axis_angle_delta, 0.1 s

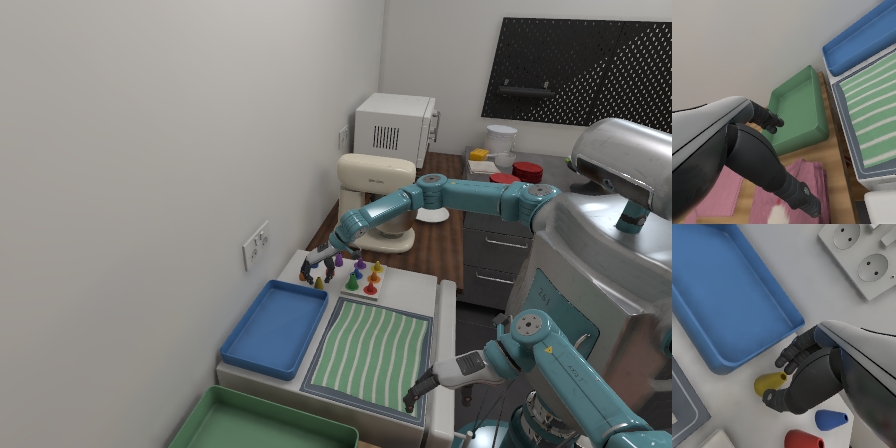R 629 -372 42, 0 0 -100, 100 -8 0, 33, tips 15 23 124, 21 70 126, 4 72 125. L 446 130 150, 17 0 -99, -99 0 -17, 96, tips 15 12 123, 21 -106 124, 4 -106 125. Base. Camera 700 506 776, -12 -85 -51, -99 12 2

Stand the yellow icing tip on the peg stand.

right position: 0.0 0.0 -1.6; rotation: 0.13 0.36 -0.92 0.1; gripper: 2.5; thumb: 0.0 0.4 0.0; index: 0.0 -0.7 0.0; middle: 0.0 -0.5 0.0
left position: 0.0 0.0 0.0
base: 0.0 0.0 0.0
